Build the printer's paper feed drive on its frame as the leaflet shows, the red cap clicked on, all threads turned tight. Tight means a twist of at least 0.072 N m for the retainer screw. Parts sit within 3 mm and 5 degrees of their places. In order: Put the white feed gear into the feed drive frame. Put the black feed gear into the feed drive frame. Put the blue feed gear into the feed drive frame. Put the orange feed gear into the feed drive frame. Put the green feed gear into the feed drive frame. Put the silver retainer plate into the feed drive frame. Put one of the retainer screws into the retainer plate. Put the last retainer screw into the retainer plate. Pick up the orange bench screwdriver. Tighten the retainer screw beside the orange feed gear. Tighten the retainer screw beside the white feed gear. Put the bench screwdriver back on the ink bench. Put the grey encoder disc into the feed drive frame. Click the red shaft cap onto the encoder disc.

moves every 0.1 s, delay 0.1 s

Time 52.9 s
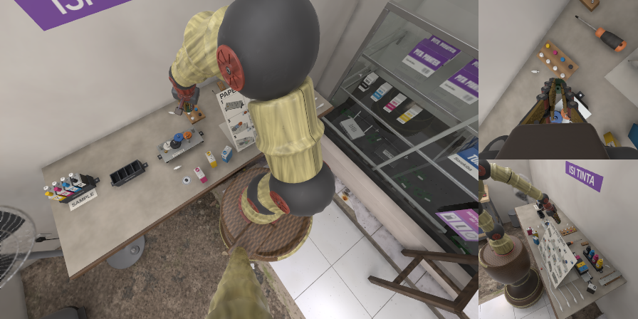C567 R437660379478594527597525492011e500533296

R492502454487477485500
R493503458488479486500
R494505464489482488500
R495509472491485491500
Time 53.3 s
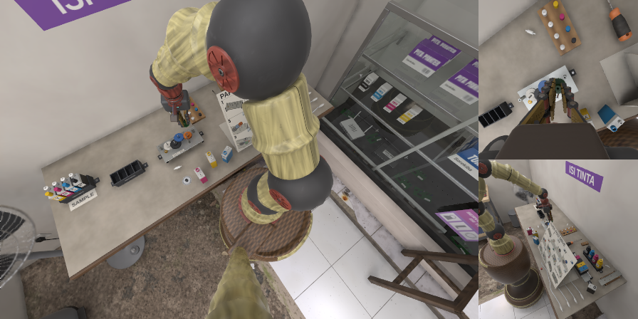C567 R435661363491599510598507517011e498533296

R495513480493489493500
R497515489495493496500
R498514495
R498509499
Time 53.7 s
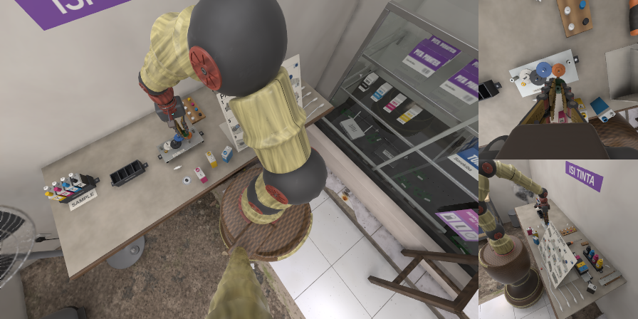C567 R434666354500600500594500534011e492534299

hold
hold
hold
R499504500
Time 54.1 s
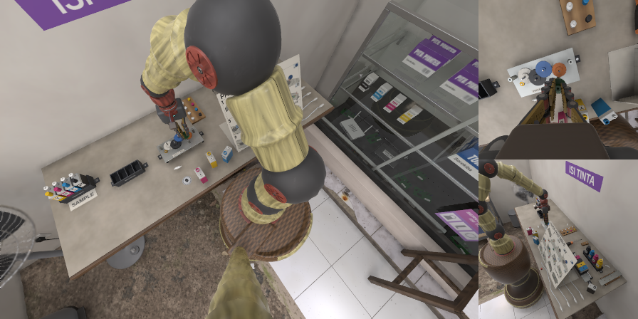C567 R434667354500600499594500534011e492535299

R499506500
R499508500
R499508500501500500500
R499512500
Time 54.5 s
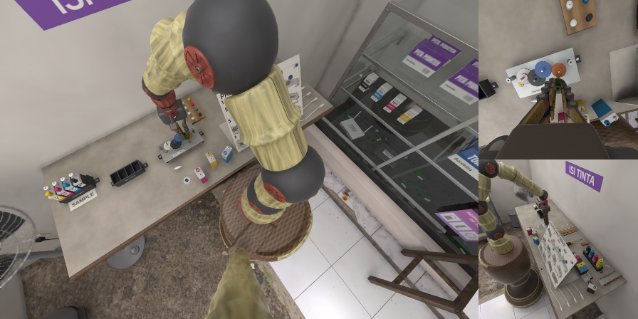C567 R434669354500600500594500534011e491535300

R498515500
R498516500
R498515500
R499513500
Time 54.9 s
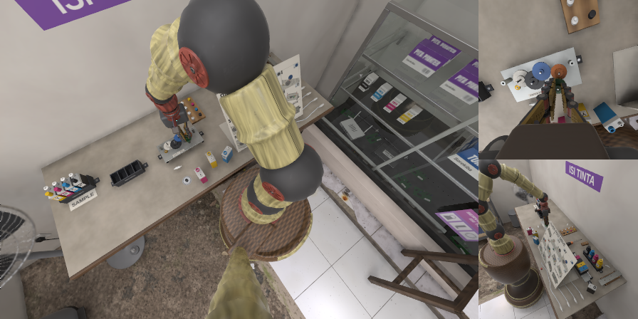C567 R434675354500600500594500534011e488537302

R499511500
hold
hold
hold
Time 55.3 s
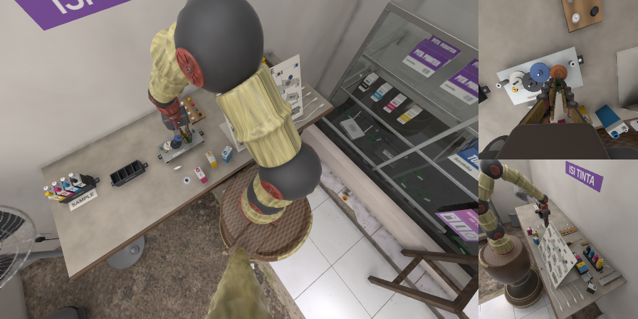C567 R435677354500600500594500534011e487538303

R498501499500500499519
hold
hold
hold
hold
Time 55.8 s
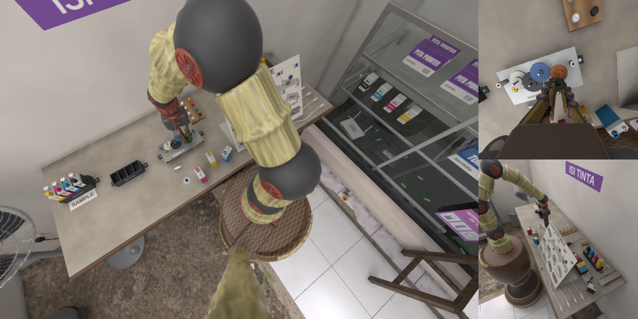C567 R435677353500600500594499534016e487538303

hold
hold
hold
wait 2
R498492500500500500526
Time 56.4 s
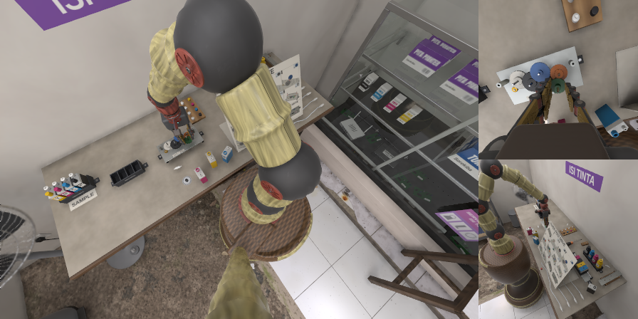C567 R434677354500600500594500534030e487538303

R498479501
R498463503502499502500
R498453505503497503500
R497443509505495504500
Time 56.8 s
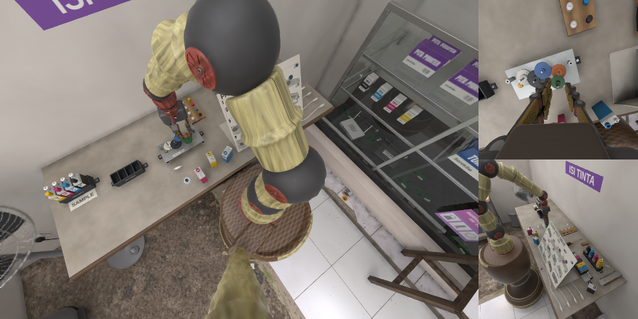C567 R435664354498600503594501535033e495533296

R496439511507494505500
R495438514508494505500
R495441519508495506500
R493452534509496506500
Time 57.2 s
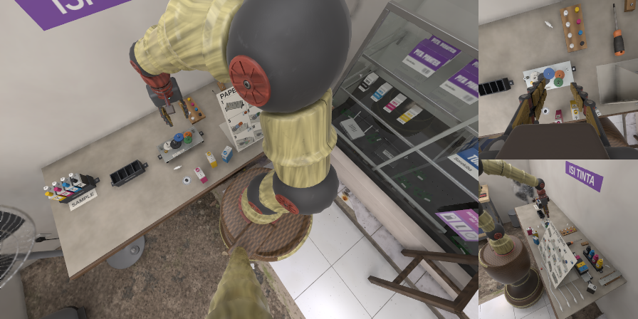C567 R433638360489599513590505543056e506529287

R494468549509497505500
R497485560510500505500
R504496564511502504500
R518501560512504504500
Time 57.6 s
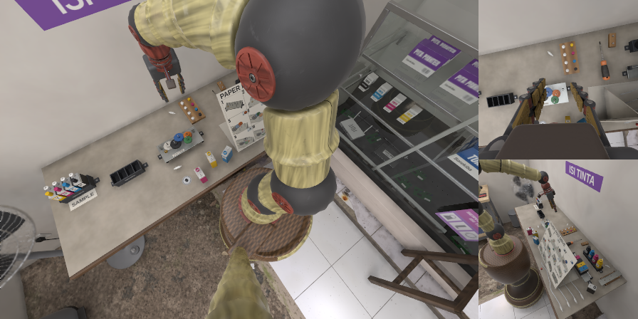C567 R433629382481595525589506545056e505529290

R530501553512504503500
R536501543511505503500
R535503536509505502500
R528507528508504501500
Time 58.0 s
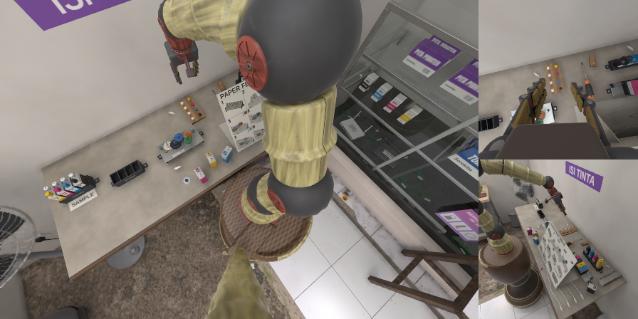C567 R446629401478589539591504540056e507529291

R521511522506503500500
R512514514504501499500
R506513507
R500509502502500499500
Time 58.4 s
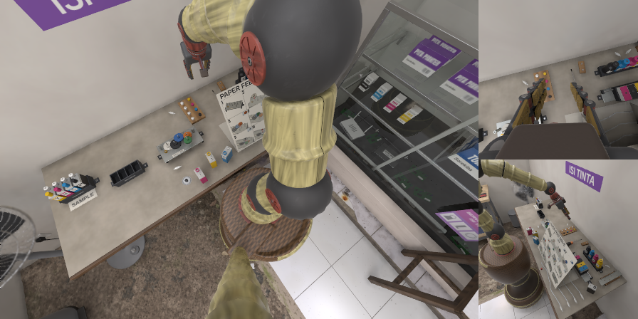C567 R453633408479587544592502539056e507530293

hold
hold
R498501499
hold
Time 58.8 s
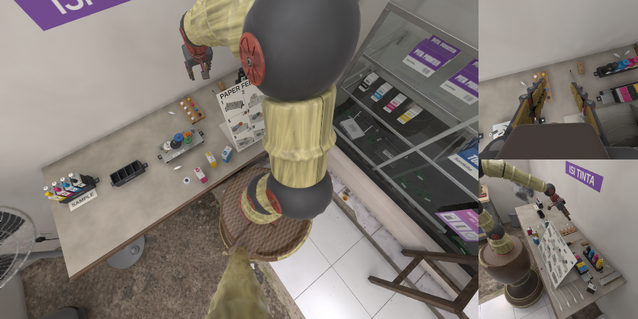C567 R453634408479587546592502539056e507530292

hold
R497502499
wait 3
B499498500
B498493500
B495486500
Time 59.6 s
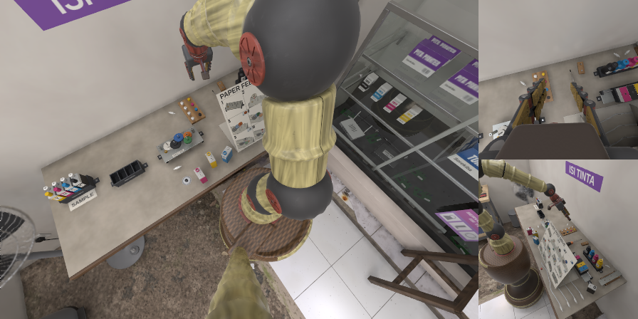C567 R454634408479587546592501539056e508530293

B492478500
B489470500
B487463500
B485458500
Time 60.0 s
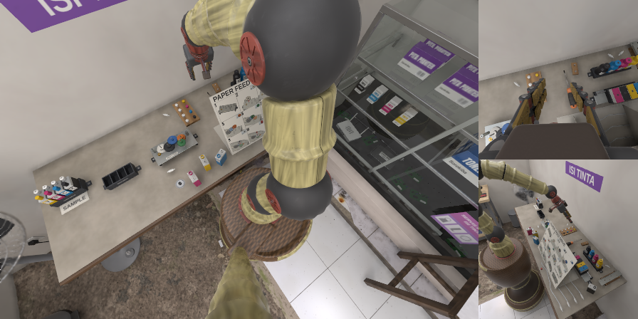C567 R456634409480587546592501539056e513529294

B483453500
B481449500
B480446499
B479444499
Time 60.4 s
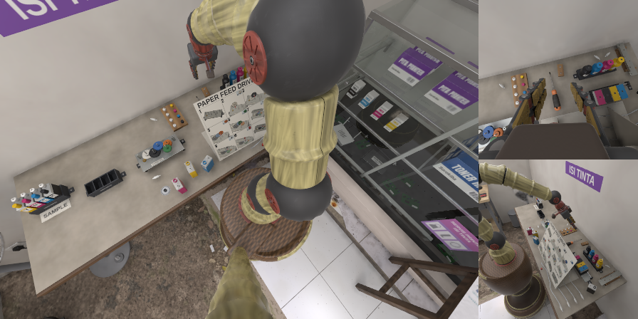C567 R459634410479587546592501539056e514529294

B480444499
B481445500
B481448500
B482451500
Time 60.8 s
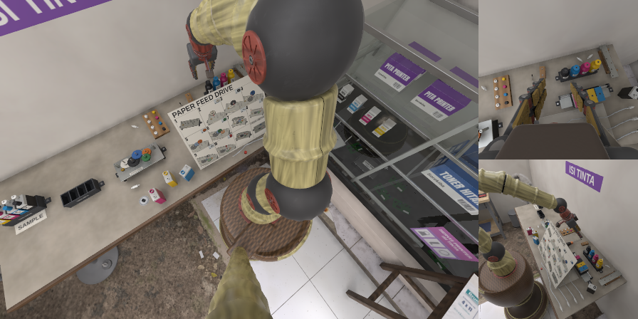C567 R458634410479587545592501539056e514529294

R500498498 B484456499
B487462499
B489468500
B491475500
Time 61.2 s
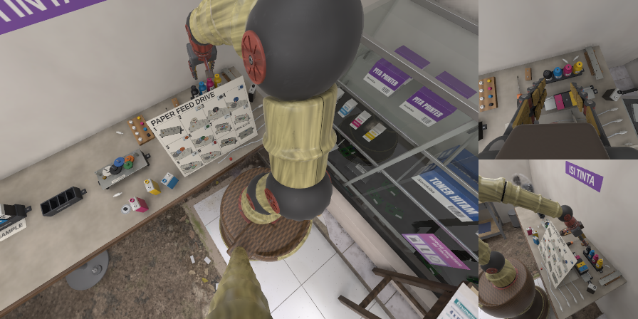C567 R458634410479587545592502539056e513529294

B493483500
B497491500
hold
hold
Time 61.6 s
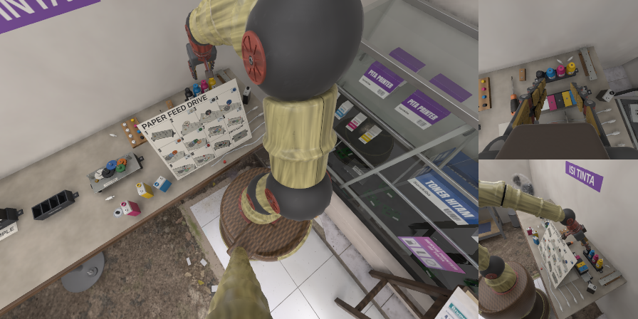C567 R458634410479587545592502539056e513529294

hold
hold
R503497501
R505495508501500499500
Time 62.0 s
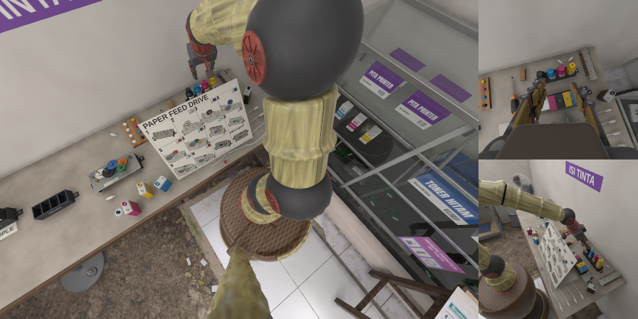C567 R459634410480587546592501539056e514529294

R508492519501500498500
R514493533502499497500
R519494545503499496500
R524497553504499496500
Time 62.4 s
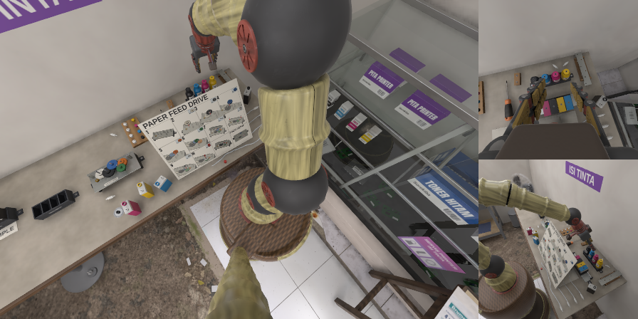C567 R463632423483586547592497540056e512530302

R525500557504499496500
R524513553501498495500
R521526546497496494500
R517537536490495494500
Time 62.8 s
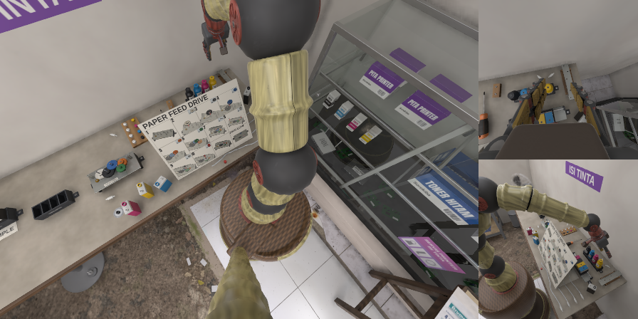C567 R472637444487588547590491543056e509536320

R514541528484495493500
R512543523480495493500
R511543522480495493500
R510542521481495493500
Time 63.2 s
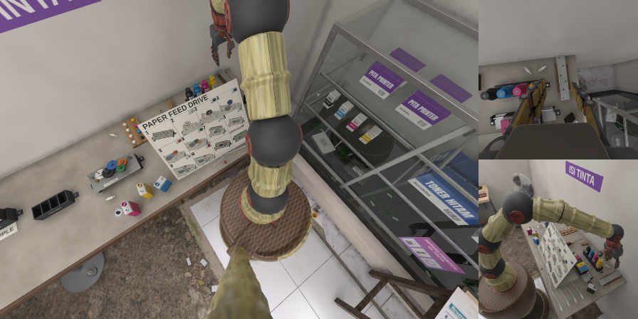C567 R477655455493598521585495552056e506550346

R510542519483496494500
R507541513487497495500
R505540507492498497500
R502534501
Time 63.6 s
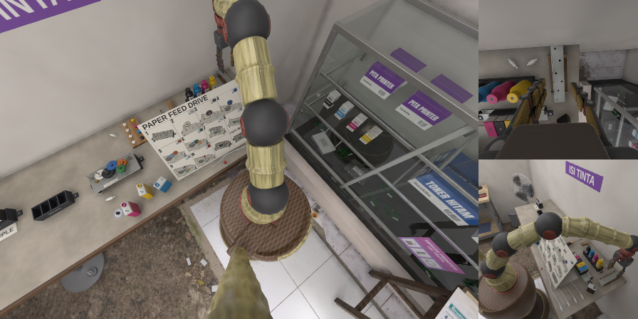C567 R480673461500600500582500557056e503569364

R501528499
R500521498501500500500
R500515498
R499507499
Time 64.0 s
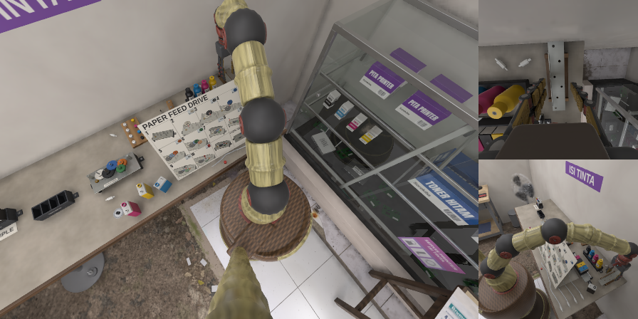C567 R480683462500600500582500557056e502573367

hold
hold
hold
hold
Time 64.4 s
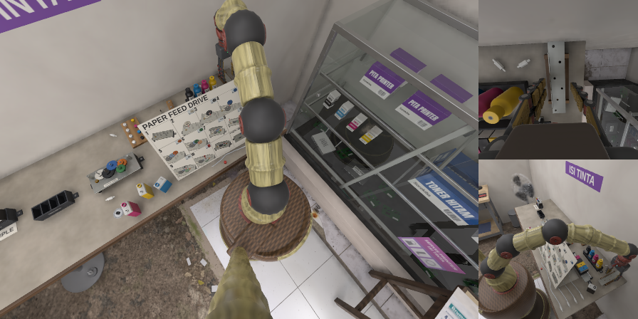C567 R480683462500600500582500557056e502573367

hold
R502497498
R503495498
hold
R501496498
hold
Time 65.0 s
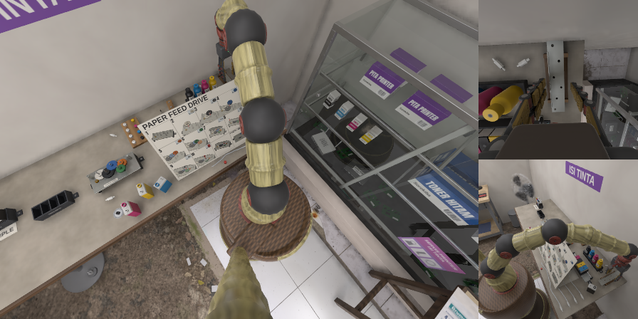C567 R481682462500600500582500557056e503573367

hold
R500499499
R498504500
R495510500499499501500
R495513500
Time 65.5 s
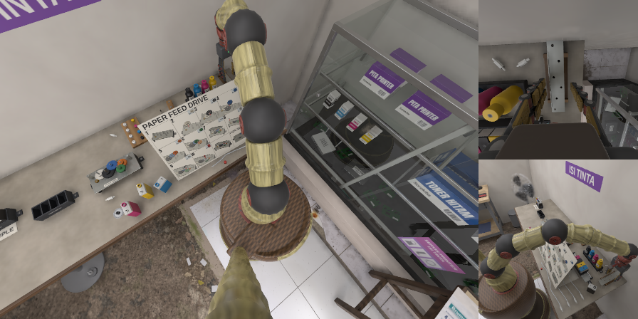C567 R480684462500600500582500557056e502574368

R498513499500500500500
R500511498
R500508498
R500504498
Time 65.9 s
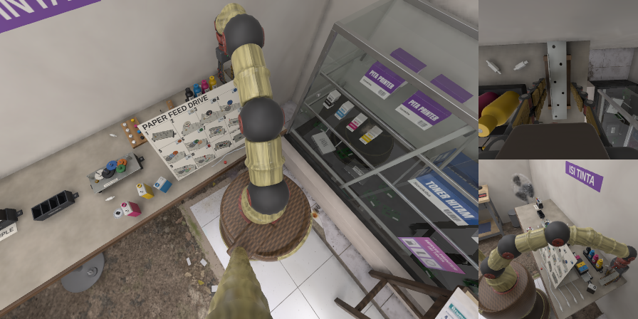C567 R480690462500600499582501557056e502577369

hold
hold
R500497499
R500497499500500500460
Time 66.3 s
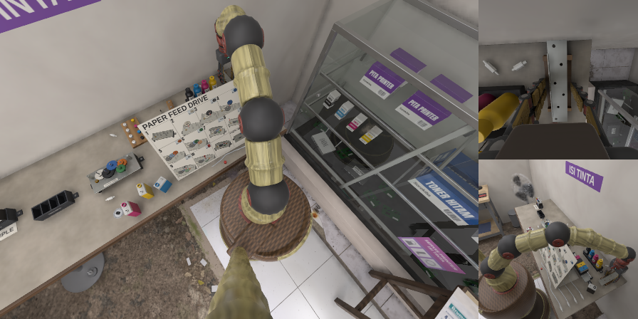C567 R479691462500600499582501557056e502577369

R500498499500500500460
R500498498500500500460
hold
R500498498500500500460
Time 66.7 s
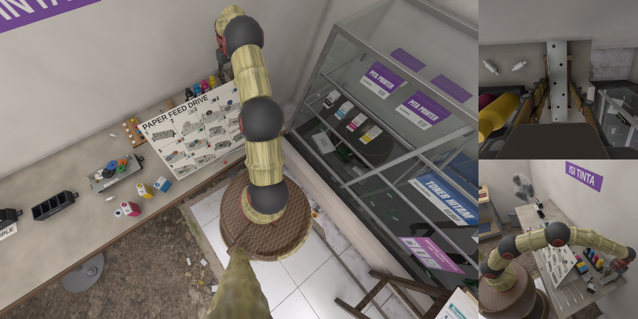C567 R479691462500600499582501557046e502577369

R500498499500500500460
R500498499500500500462
hold
hold
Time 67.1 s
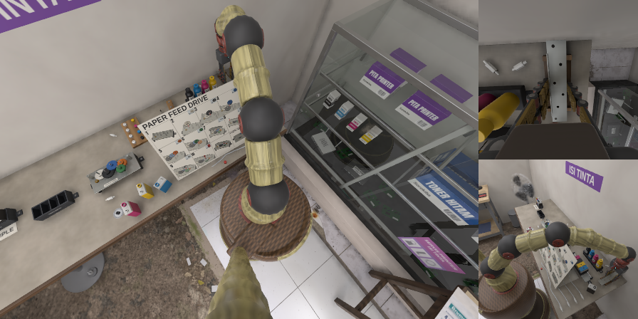C567 R479691462500600499582501557037e502578369

hold
hold
hold
R502488496
R504476493501500500500
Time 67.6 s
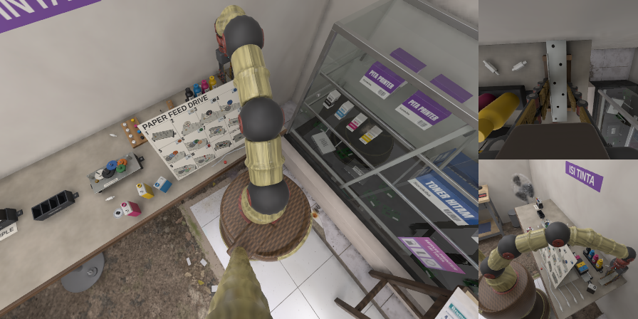C567 R479691462500600499582501557037e502577369

R505460490502501501500
R504451486504504502500
R498448483509509505500
R492450481514513508500
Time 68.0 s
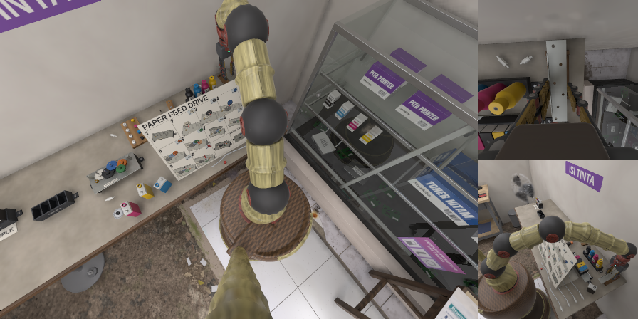C567 R481675458497600504584500554037e505562358

R488453480517515509500
R486454481518516510500
R486456481518516510500
R486456481517517510500
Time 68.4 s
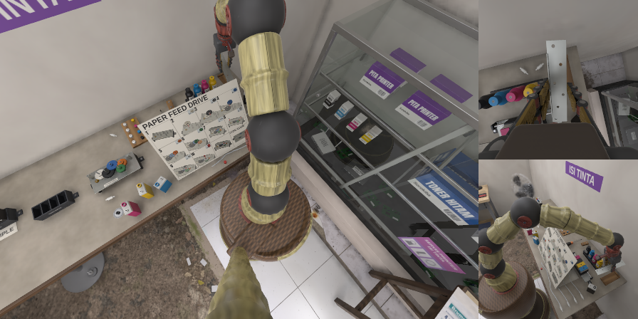C567 R476657451488595530594501534037e508544335

R485453478514518510500
R481453473510518511500
R475466463503517512500
R469484454497514512500
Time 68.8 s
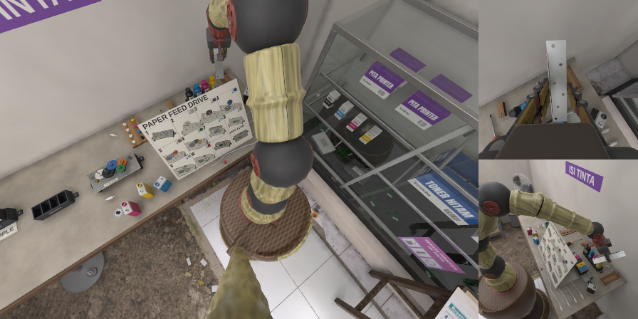C567 R471641443485586549599509513037e509536319

R468497453494512511500
R470500458494510510500
R476502464495508509500
R482503471496507507500
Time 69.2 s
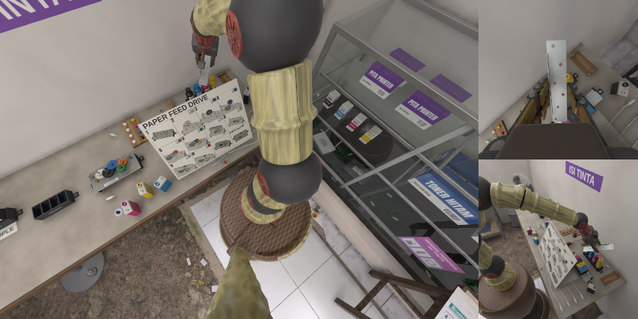C567 R457638424480586548596526492037e510532305

R488504479497505505500
R492503487498503504500
R496503494
R499500498499501501500
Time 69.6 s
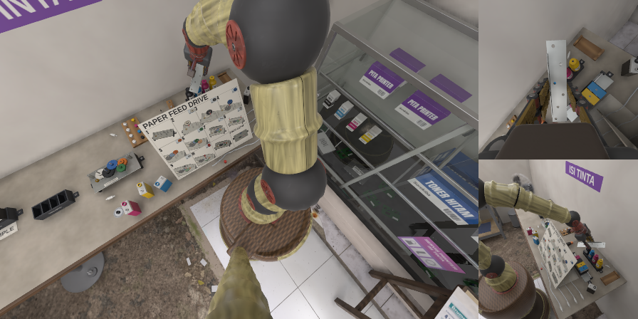C567 R452640416478586546593532485037e510532303

hold
hold
R501498499501500500500
hold
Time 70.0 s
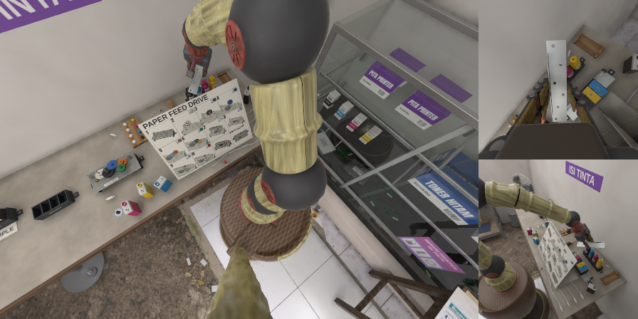C567 R452640416478586546593532484037e510532303

B500502500
B502510500
B504521500
B507532500
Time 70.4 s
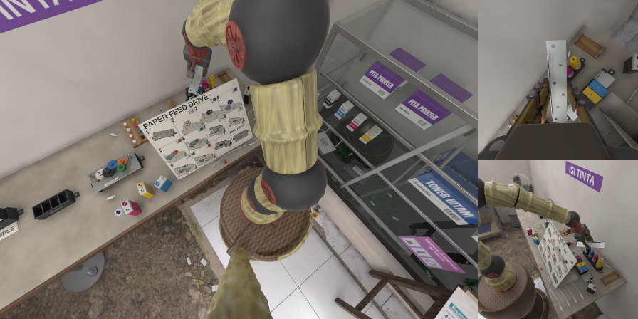C567 R452640416478586546593533485037e509532302

B509542500
B511551500
B512559501
B514565501
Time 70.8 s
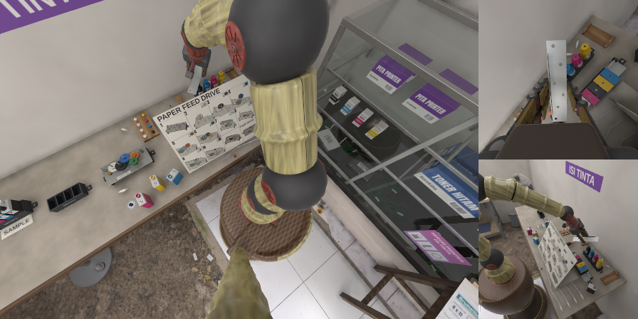C567 R451640416478586546593532485037e506532300

B515568500
B515569500
R501498499 B514569501
B514567501
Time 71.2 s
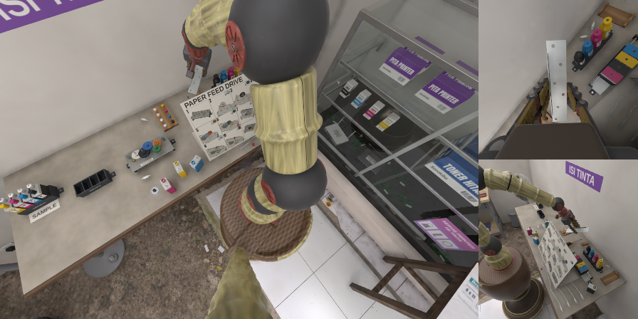C567 R452640416478586546593532485037e507532300

B513563500
B512556500
B510549500
B508539501
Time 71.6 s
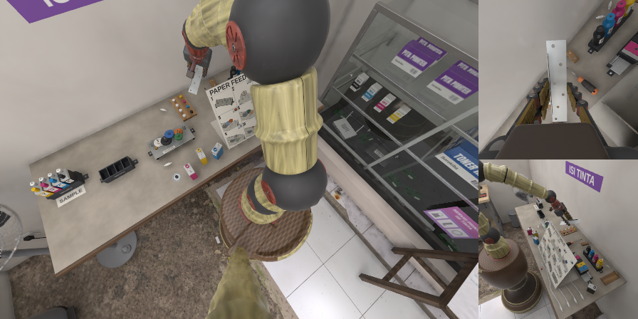C567 R452640416478586547593532485037e509531302

B506529500
B504518501
hold
hold
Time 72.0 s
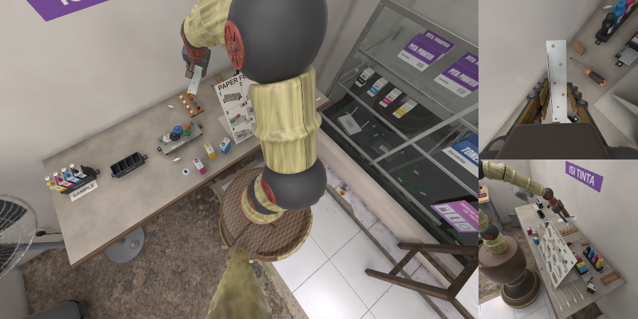C567 R449640415478586546593533485037e505532301

hold
hold
hold
hold
